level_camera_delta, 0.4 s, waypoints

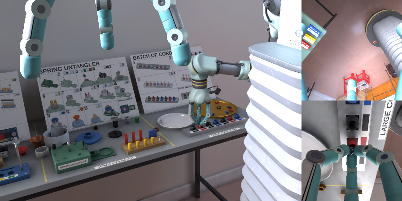R 177 507 1108, 0 100 0, -9 0 -100, 6, tips 0 -13 147, 9 7 147, -6 4 146. L -49 57 316, 0 100 0, -15 0 99, 142, tips 0 82 147, 71 -41 147, -71 -41 147. Base. Camera 553, -2 34 94, 100 5 0

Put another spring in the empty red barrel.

R500501500500500500512t500497500i506503500m492504501 L500500500 B500500500
